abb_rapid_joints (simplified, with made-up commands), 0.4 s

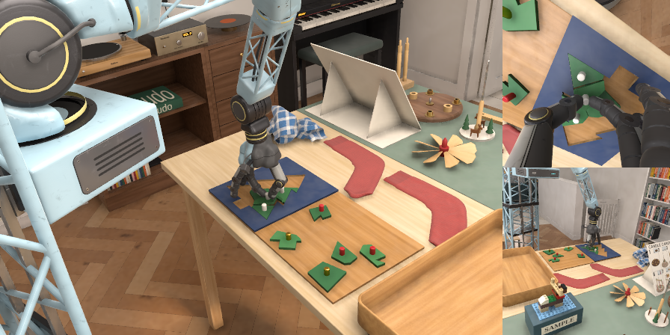R joints 12 81 28 93 -85 30 -22, 689 102 49, 5 -5 -100, -13 99 -6, 7, tips 0 -17 175, 30 95 176, 0 13 177, -30 101 174. Torso joints 850. Camera -253 -632 861, 66 55 -52, 59 -80 -9
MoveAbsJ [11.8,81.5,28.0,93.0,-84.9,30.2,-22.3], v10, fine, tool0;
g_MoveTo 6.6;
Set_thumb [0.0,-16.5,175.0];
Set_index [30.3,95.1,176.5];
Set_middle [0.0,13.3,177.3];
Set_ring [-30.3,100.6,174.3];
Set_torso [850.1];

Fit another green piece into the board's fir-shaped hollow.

MoveAbsJ [18.1,84.6,33.1,90.3,-76.6,31.1,-36.6], v80, fine, tool0;
g_MoveTo 0.0;
Set_thumb [0.0,8.5,162.6];
Set_index [30.3,95.0,176.5];
Set_middle [0.0,-24.1,154.9];
Set_ring [-30.3,100.2,174.5];
